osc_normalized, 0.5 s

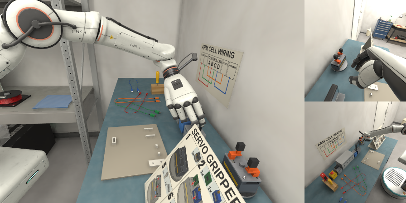R 718 332 201, 43 4 -90, 12 -99 1, 33, tips 21 39 177, 34 94 178, 9 94 177, -14 57 94, -30 56 84. Base. Camera 582 -182 518, -7 90 -44, 100 9 4

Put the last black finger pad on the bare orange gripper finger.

[-0.642, 0.148, -0.024, 0.000, 0.000, 0.000, 0.51, 0.000, 0.000, 0.000, 0.000, 0.000, 0.000, 0.000, 0.000, 0.000, 0.000, 0.000, 0.000, 0.000, 0.000, 0.000, 0.000, 0.000, 0.000]
